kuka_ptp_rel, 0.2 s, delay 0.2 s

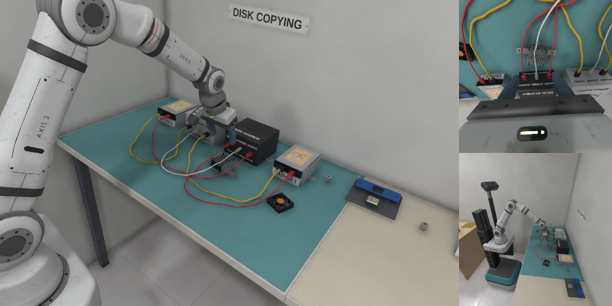R joints -4 27 100 2 33 -4, 671 48 143, 35 4 -93, -12 99 0, 70. Torso joints 409. Base. Camera 44 -546 637, 63 56 -54, 70 -72 7

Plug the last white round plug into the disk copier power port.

END
